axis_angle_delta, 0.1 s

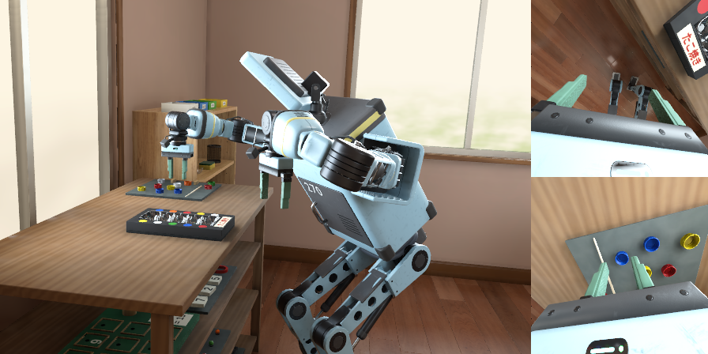R 445 -499 81, -1 0 -100, 80 -60 0, 41. L 373 143 132, 1 1 -100, 0 -100 -1, 110. Base. Camera 1024 1337 453, -45 -87 -19, -89 45 4

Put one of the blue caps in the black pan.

right position: -0.4 -0.8 -2.4; rotation: 0.02 0.72 -0.69 0.1
left position: 0.0 0.0 0.0
base: 0.0 0.0 0.0
